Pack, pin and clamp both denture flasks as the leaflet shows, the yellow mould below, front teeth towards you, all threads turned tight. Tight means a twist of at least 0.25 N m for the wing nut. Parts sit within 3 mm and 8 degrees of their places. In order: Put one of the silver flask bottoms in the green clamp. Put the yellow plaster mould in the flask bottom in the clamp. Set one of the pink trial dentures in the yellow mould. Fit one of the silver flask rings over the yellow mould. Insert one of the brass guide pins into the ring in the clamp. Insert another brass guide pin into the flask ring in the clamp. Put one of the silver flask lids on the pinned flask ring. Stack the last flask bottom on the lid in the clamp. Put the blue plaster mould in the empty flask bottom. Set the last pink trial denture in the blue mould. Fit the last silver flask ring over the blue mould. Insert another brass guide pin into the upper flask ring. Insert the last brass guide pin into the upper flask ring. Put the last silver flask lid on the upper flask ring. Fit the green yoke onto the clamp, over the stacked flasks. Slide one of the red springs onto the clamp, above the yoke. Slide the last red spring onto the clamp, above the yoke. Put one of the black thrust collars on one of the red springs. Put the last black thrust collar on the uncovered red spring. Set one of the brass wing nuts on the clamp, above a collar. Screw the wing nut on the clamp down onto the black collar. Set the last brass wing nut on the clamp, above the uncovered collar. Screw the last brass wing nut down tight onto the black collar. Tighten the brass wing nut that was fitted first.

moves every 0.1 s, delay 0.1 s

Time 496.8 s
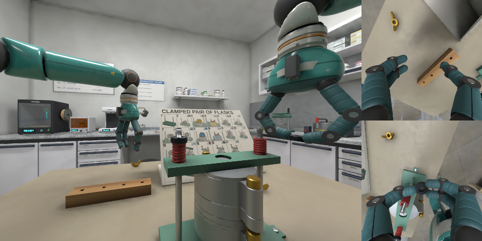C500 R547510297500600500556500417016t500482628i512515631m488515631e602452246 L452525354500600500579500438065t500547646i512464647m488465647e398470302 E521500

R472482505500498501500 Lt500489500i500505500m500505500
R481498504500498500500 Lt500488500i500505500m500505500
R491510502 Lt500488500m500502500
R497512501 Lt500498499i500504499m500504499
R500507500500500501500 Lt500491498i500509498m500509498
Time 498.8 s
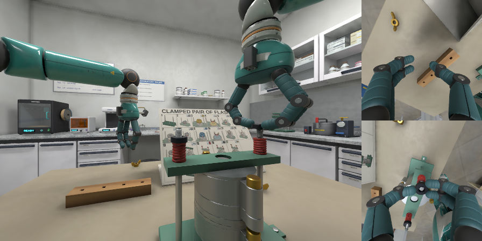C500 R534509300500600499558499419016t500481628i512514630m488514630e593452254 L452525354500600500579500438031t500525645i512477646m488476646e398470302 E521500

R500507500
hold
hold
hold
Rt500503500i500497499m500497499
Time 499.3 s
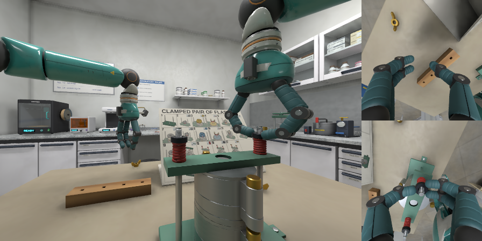C500 R534512299500600499559499419016t500481628i512514630m488514630e593453254 L452525354500600500579500438031t500525645i512477646m488476646e398470302 E521500

Rt500501500i500500501m500500501
Rt500499500i500502500m500502500
Rt500497499i500503500m500503500
Rt500496500i500504500m500504500
Rt500492501i500508500m500508500
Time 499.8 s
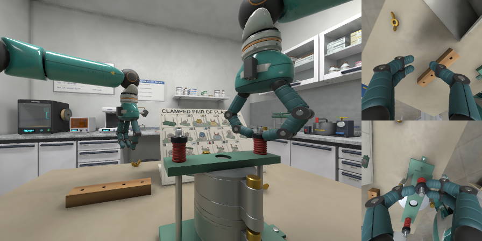C500 R534513299500600499559499419020t500479629i512516630m488516630e593454254 L452525354500600500579500438031t500525645i512477646m488476646e398470302 E521500

Rt500496500
Rt500498500
Ri500503500m500503500
hold
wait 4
R500495500
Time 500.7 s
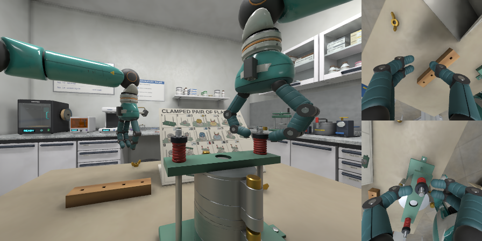C500 R534513299500600499559499419033t500474629i512525630m488525630e593454254 L452525354500600500579500438031t500525645i512477646m488476646e398470302 E521500

R501488500
R504481500500497500500
R510478500500493500500
R524485501500485500500
R538496501500477500500e521503484
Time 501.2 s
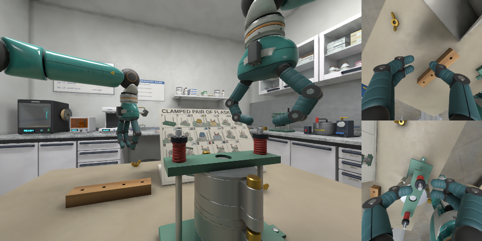C500 R536505300500600499563499422033t500474629i512525630m488525630e594451253 L452525354500600500579500438031t500525645i512477646m488476646e398470302 E521500

R550506502500469500500e527509480
R558512502501464499500e530512476 L500500501
R561518501501462499500 L499503507
R560518501501462500500 L498504517
R559520501500462500500 L497507527
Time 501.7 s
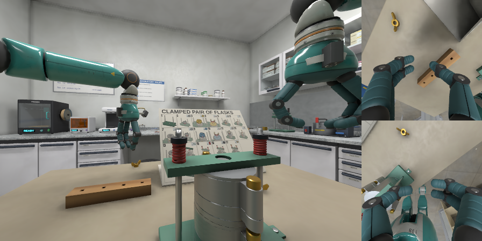C500 R563509300501600500595499469033t500474629i512525630m488525630e608456241 L452526355500600500579500438031t500525645i512477646m488476646e399470303 E521500

R559520502500462499500 L495510535501500501500
R559520502500462499500 L494513542
R558520501500463500500 L494517544502500502500
R552518501501467500500 L496520538
R544515501501472499500 L497521528
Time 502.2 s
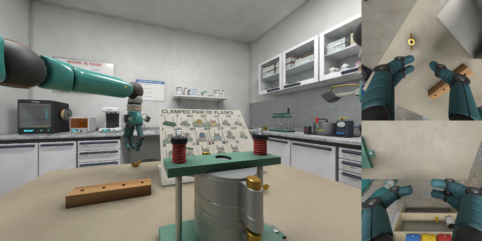C500 R596520301500600499592501539033t500474629i512525630m488525630e619465230 L449532375499600500579501438031t500525645i512477646m488476646e413475310 E521500

R531511501500479499500 L497518516
R519507501500486499500 L498514507
R509503500 L499508503
R503501500500498500500
R500500500e499496501
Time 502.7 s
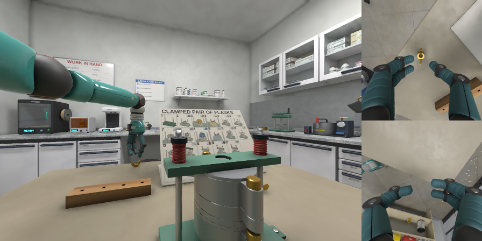C500 R611525301500600500574500568033t500474629i512525630m488525630e621469227 L448541383498600501579502438031t500525645i512477646m488476646e423480312 E521500

hold
hold
hold
hold
hold
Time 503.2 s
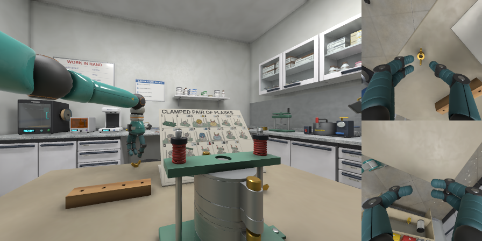C500 R611525301500600500573500568033t500474629i512525630m488525630e620468227 L448541383498600502579503438031t500525645i512477646m488476646e423480312 E521500

L499509501500499500500
L498519501500498500500
L499525500500498500500
L499525500
L500519500
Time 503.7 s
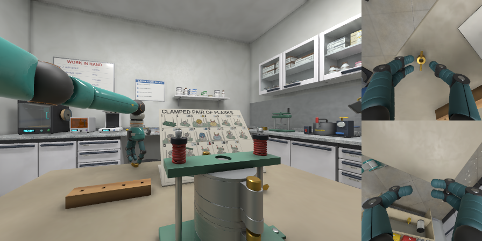C500 R611525301500600500573500568033t500474629i512525630m488525630e620468227 L448549383498600502580502440031t500525645i512477646m488476646e423484312 E521500

L500511500
L500505501
Lt500501500
hold
L499503500500500501500
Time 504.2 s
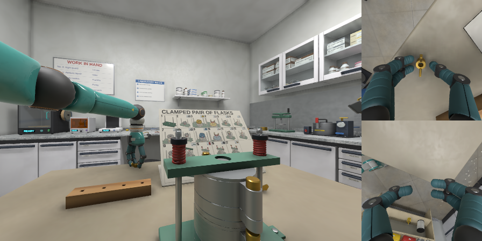C500 R611526301500600500573500568033t500474629i512525630m488525630e620468227 L448553384499600502580502440031t500524645i512477646m488476646e424486313 E521500

hold
hold
L499502501t500502501
L499501501
hold
hold
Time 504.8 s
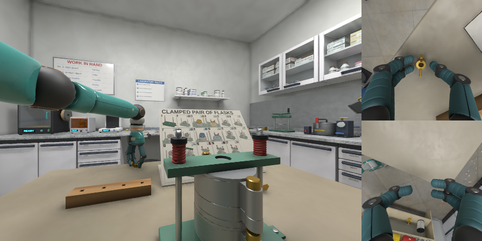C500 R611525301500600500573500568033t500474629i512525630m488525630e620468227 L448553384498600501580502440032t500525645i512477646m488476646e425486312 E521500

Lt500496500i500505500m500505500
hold
Lt500495500
Lt500495500i500505500m500505500
Li500505500m500505500
Lt500496500
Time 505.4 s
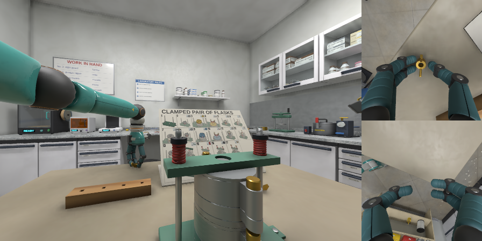C500 R611525301500600500573500568033t500474629i512525630m488525630e620468227 L448553384498600502580503440022t500521645i512482646m488481646e424486312 E521500

Lt500496500i500505500m500505500
Lt500496500i500505500m500505500
Lt500496500i500505500
Lt500498499i500502499m500501499
Lt500493497i500505498m500504498
Lt500488495i500508496m500508496
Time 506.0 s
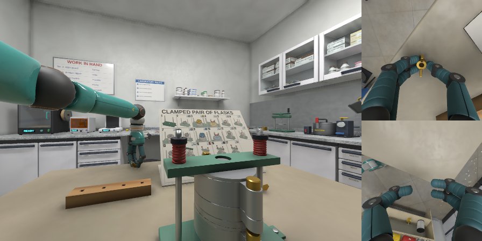C500 R611525301500600500573500568033t500474629i512525630m488525630e620468227 L448553384498600502580503440013t500517646i512487647m488487647e424486312 E521500

Lt500487495i500509496
Li500509496m500509497
hold
hold
Rt500499503i500501503m500501503 L500501500m500508497
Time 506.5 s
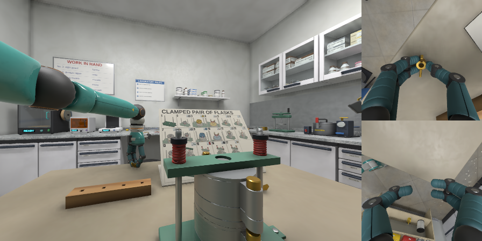C500 R611525301500600500573500568033t500474629i512525630m488525630e620468227 L448553384498600502580503440011t500515645i512488646m488488646e424486312 E521500

Rt500489511i500512511m500512511
Rt500471518i500530517m500530517
Rt500460514i500538514m500538514
Rt500463506i500533506m500533506
Rt500478499m500518500
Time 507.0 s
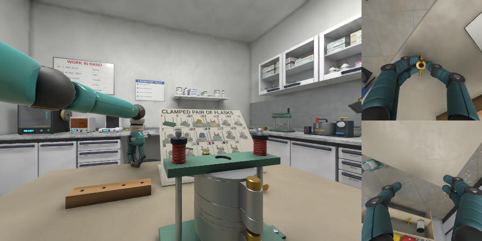C500 R611525301500600500573500568100t500441648i512558648m488558648e620468227 L448553384498600502580503440011t500515645i512488646m488488646e424486312 E521500

Rt500489498i500511498m500511498
hold
hold
Rt500509500i500492500m500491500 L500496500
Rt500512500i500488500m500488500 L500489499
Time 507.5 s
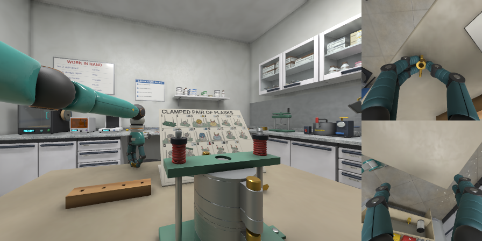C500 R611525301500600500573500568126t500425646i512573647m488573647e620468227 L448553384498600502580503440011t500515645i512488646m488488646e424486312 E521500

Rt500511500i500488500m500489500 L502480496500498500500
Rt500509499i500489499m500490499 L505474491500495500500
Rt500507500i500489500m500489500 L510468479500490500500
Rt500506500i500489500m500489500 L516466467500485500500
Rt500506500i500488500m500488500 L520466458500481500500e471477490
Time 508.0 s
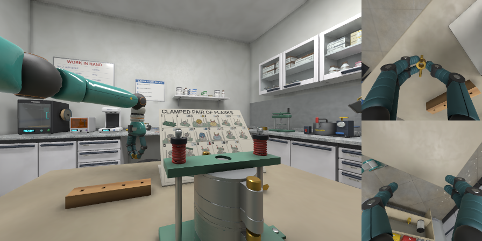C500 R611525301500600500573500568096t500441646i512554647m488554647e620468227 L451540377497600502586503450011t500515645i512488646m488488646e417480311 E521500

R500500500t500507500i500488500m500489500 L522468452500478499500e475478490
Rt500508500i500488500m500489500 L524470450499477499500e482481491
Rt500508500i500488500m500488500 L526470450499478500500
Rt500509500i500488500m500488500 L527471450499478500500
Rt500509500i500488500m500488500 L528472449499478499500
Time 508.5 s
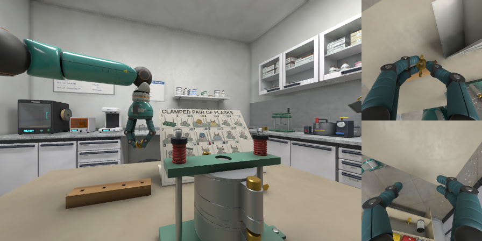C500 R611525301500600500573500568068t500452646i512536647m488537647e620468227 L464523350497600501599503488010t500515645i512488646m488488646e405469306 E521500

Rt500509500i500489500m500488500 L527472450499480499500
Rt500511500i500495500m500494500 L528472449499481500500
Rt500512500i500496500m500495500 L528472450499481500500
Rt500512500 L528472450499482500500
Rt500503499i500496499m500496499 L529473449499483500500e520481503
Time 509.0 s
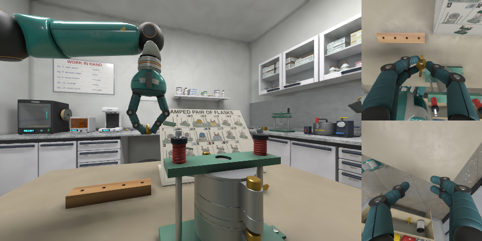C500 R611525301500600500573500568041t500467646i512525647m488525647e620468227 L478507323497600500597503525011t500515645i512488646m488488646e407461305 E521500

Rt500509497i500492498m500492498 L530474449499484499500e524480503
Rt500503499i500499500m500499500 L529476450499485499500e528481503
Rt500508498i500497499m500497499 L528480452499486500500e530480502
Rt500500501i500504501m500504501 L524490460499489500500
L519501470499492499500
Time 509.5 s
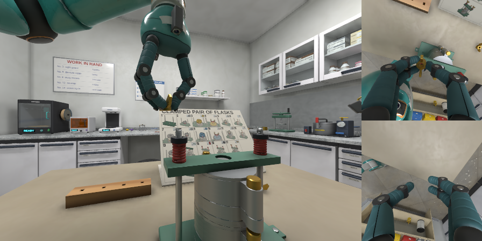C500 R611525301500600499573500568027t500477644i512520646m488520646e620468227 L493495296497600499586503551010t500515645i512488646m488488646e420450307 E521500

L511511483499495500500
L504515493
L501511499
L500504500500500499500
L500500500
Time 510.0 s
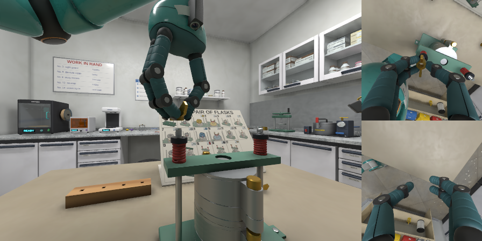C500 R611525301500600500573500568032t500475645i512524646m488524647e620468227 L497500289497600499583503556010t500515645i512488646m488488646e427450308 E521500

hold
hold
hold
L502502501499500501500
L503504501
L502505500
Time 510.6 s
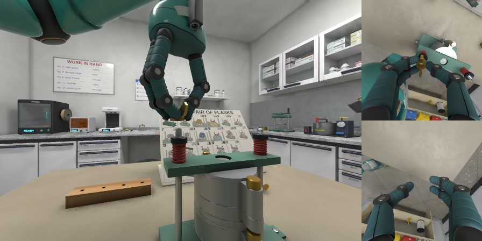C500 R611525301500600500573500568032t500475645i512524646m488524647e620468227 L498500289497600498583503556010t500515645i512488646m488488646e427451308 E521500

L500504500
L500505500
L500506500
L500505500
L500504500
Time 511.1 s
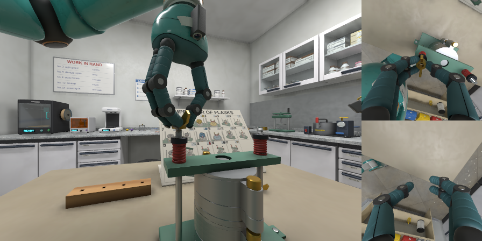C500 R611525301500600500573500568032t500475645i512524646m488524647e620468227 L498503289497600498583504556010t500515645i512488646m488488646e427452309 E521500

L500504500
L500504500499500500500
hold
hold
hold
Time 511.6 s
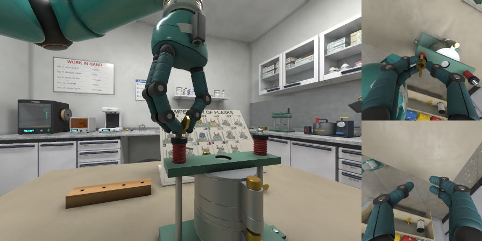C500 R611525301500600500573500568032t500475645i512524646m488524647e620468227 L498504289497600497583504556010t500515645i512488646m488488646e427453309 E521500

Lt500494498i500505498m500504498
Lt500501500i500501500m500501500
Lt500502500i500499500m500499500
Lt500503500i500497500m500497500
Lt500503500i500496500m500496500
Lt500508500i500490500m500489500
Lt500508500i500489500m500489500
Li500492500
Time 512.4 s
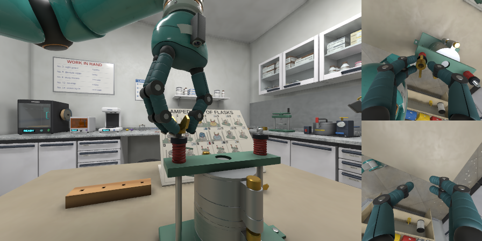C500 R611525301500600500573500568032t500475645i512524646m488524647e620468227 L498505289497600497583504556025t500522645i512480646m488481646e427453309 E521500

hold
hold
Li500499500
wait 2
L499497495502500498500t500509500i500492500m500491500
L498495491503500497500
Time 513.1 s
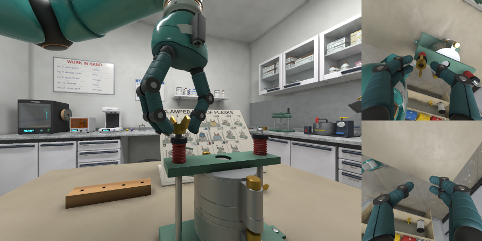C500 R611525301500600500573500568032t500475645i512524646m488524647e620468227 L498505289497600497583504556036t500527645i512474646m488474646e427453309 E521500

L496495488502500498500m500493500
L495496486
L493498484
L490499483
L486500487
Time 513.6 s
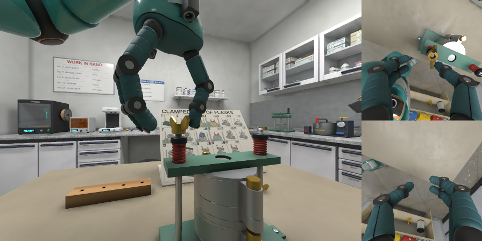C500 R611525301500600500573500568032t500475645i512524646m488524647e620468227 L495503282500600500583500556052t500535645i512466646m488466646e425451308 E521500

L482500493t500498500
L481501501
L482501508t500496500
L487501515t500495500
L493501519
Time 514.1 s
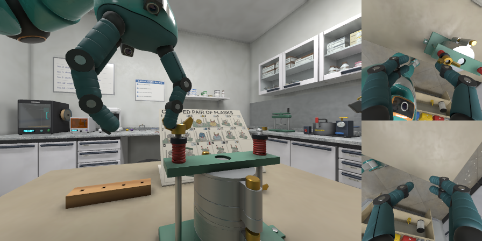C500 R611525301500600500573500568032t500475645i512524646m488524647e620468227 L486503281500600500583500556053t500536645i512466646m488466646e417451306 E521500

L501500521
L508500519e504499501
L515501514t500502501e514500504
L519501507t500504501e519501506
L520501499t500505501e521498505
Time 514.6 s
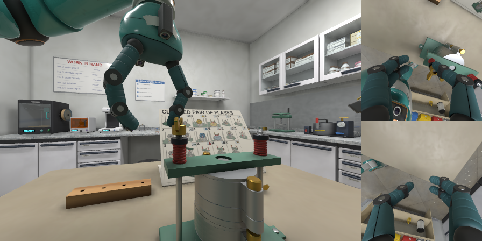C500 R611525301500600500573500568032t500475645i512524646m488524647e621468227 L490503289500600500583500556047t500530645i512466646m488466646e416452306 E521500

L518500491t500506501e520497504
L513500484t500505500
L506500481t500504500
L498500481
L491500483
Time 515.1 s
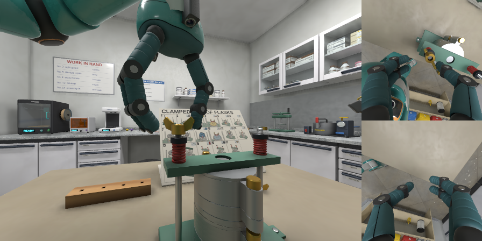C500 R611525301500600500573500568032t500475645i512524646m488524647e620468227 L496503283500600500583500556055t500538646i512466646m488466646e425451308 E521500

L485500488t500498500
L481500494t500496500
L480500503
L482500510t500494499
L488501517t500495499
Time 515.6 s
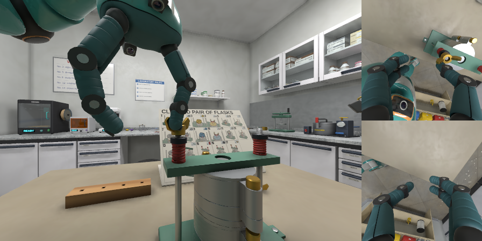C500 R611525301500600500573500568032t500475645i512524646m488524647e620468227 L487503280500600500583500556054t500537646i512466646m488466646e418451306 E521500

L495501521t500496499
L503500521
L510500518
L516501512
L519501505t500504501
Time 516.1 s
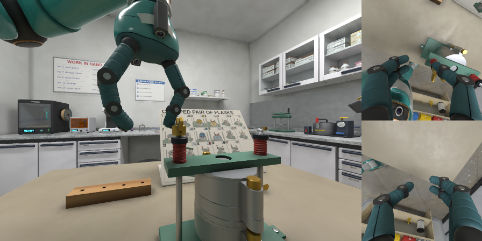C500 R611525301500600500573500568032t500475645i512524646m488524647e621468227 L488503289500600500583500556047t500530644i512466646m488466646e415453306 E521500

L519501497t500506501e519496504
L517500490t500506501
L512500483t500505501
L504500480t500504501
L496500481
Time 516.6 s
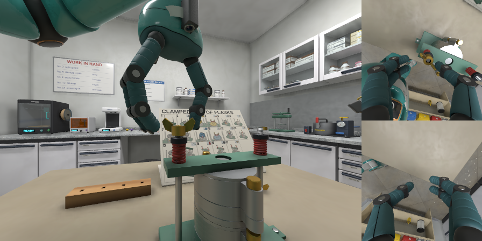C500 R611525301500600500573500568032t500475645i512524646m488524647e620468227 L496503285500600500583500556054t500537646i512466646m488466646e425452308 E521500

L489500484t500499500
L484500490
L481500496t500496499
L481501504t500495499
L483501512t500494499
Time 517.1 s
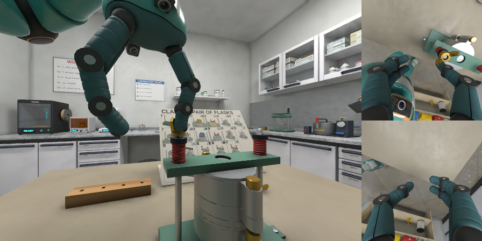C500 R611525301500600500573500568032t500475645i512524646m488524647e620468227 L489503279500600500583500556056t500539646i512466646m488466646e420451307 E521500

L489500519t500495499
L496500521t500496500
L505501520
L512501517
L517500510t500503500
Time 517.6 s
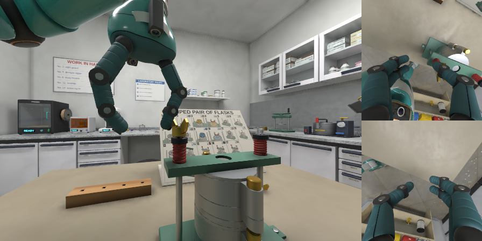C500 R611525301500600500573500568032t500475645i512524646m488524647e621468227 L487504288500600500583500556047t500530645i512466646m488466646e414453306 E521500

L520501504t500505500
L519501496t500506501e520494503
L516500488t500507501e519494502
L510499482e515495501
L502501480t500503500
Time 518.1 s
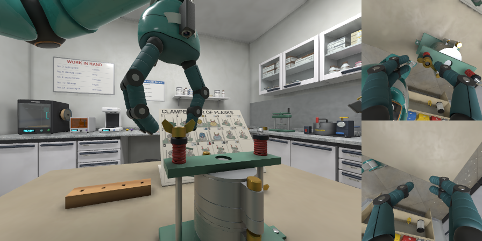C500 R611525301500600500573500568032t500475645i512524646m488524647e620468227 L496504286500600500583500556053t500536646i512466646m488466646e423452308 E521500

L494501481t500501500
L488500485t500499500
L483500492
L480500498t500496500
L481500506t500495500
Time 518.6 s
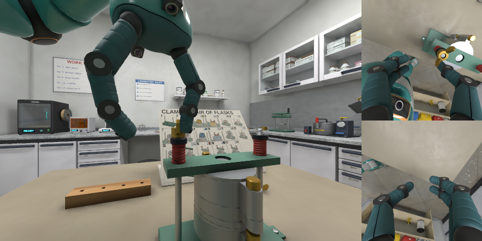C500 R611525301500600500573500568032t500475645i512524646m488524647e620468227 L490504279500600500583500556057t500540646i512466646m488466646e422451307 E521500

L485500513t500494500
L491501520t500495500
L498501522
L506501520
L513500516t500501500
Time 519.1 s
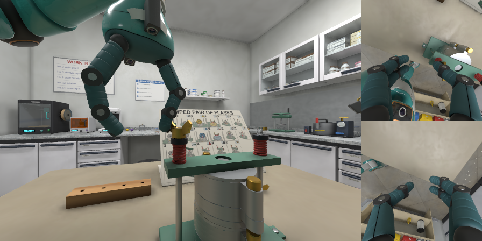C500 R611525301500600500573500568032t500475645i512524646m488524647e620468227 L486504287500600500583500556048t500531646i512466646m488466646e414453305 E521500

L518500509t500503500
L520501501t500505500
L519501493t500506500
L515500486t500506500
L507500482
